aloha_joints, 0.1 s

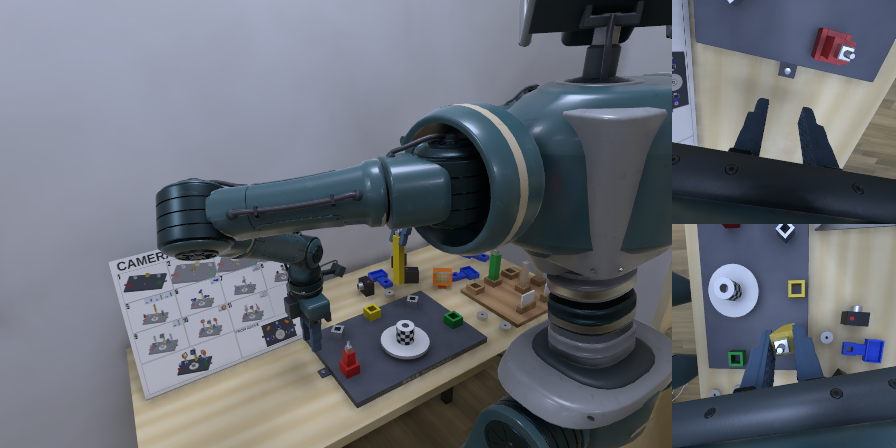R joints 91 22 -107 97 -79 54 -32, 423 20 220, -8 36 -93, 98 19 -1, 19. L joints 85 66 -123 116 69 -57 -34, 340 308 102, 0 0 -100, -100 2 0, 32. Torso joints 476. Base. Camera -294 572 662, 81 -43 -40, -49 -87 -6
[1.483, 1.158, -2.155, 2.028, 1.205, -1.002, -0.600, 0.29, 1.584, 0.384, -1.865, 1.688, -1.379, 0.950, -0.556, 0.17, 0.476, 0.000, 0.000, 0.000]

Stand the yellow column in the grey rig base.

[1.483, 1.158, -2.154, 2.028, 1.205, -1.002, -0.599, 0.29, 1.544, 0.211, -1.899, 1.571, -1.488, 0.862, -0.280, 0.00, 0.476, 0.000, 0.000, 0.000]
